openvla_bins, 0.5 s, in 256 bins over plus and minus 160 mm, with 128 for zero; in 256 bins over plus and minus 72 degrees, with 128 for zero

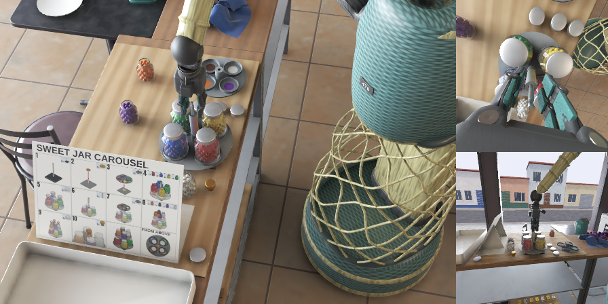R -103 -134 1854, 2 61 79, 97 17 -15, 36. Base. Camera 2388, -3 -60 -80

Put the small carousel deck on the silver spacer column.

147 75 187 128 135 138 89 128 128 128
